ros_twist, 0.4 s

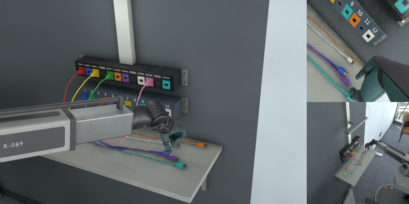R 707 -306 72, 3 -9 -100, 99 10 2, 9, tips 15 28 122, 15 68 123, 6 36 87, -9 31 78, -18 32 70. Base. Camera -254 -810 820, 76 45 -46, 49 -87 -5

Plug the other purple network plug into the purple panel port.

twist: {linear: {x: 0.002, y: -0.004, z: -0.055}, angular: {x: -0.01, y: 0.05, z: -0.13}}
gripper: {position: 0.009}
thumb: {thumb_x: 0.000, thumb_y: 0.000, thumb_z: 0.000}
index: {index_x: 0.000, index_y: 0.000, index_z: 0.000}
middle: {middle_x: 0.000, middle_y: 0.000, middle_z: 0.000}
ring: {ring_x: 0.000, ring_y: 0.000, ring_z: 0.000}
little: {little_x: 0.000, little_y: 0.000, little_z: 0.000}
cmd_vel: {linear: {x: 0.000, y: 0.000}, angular: {z: 0.000}}
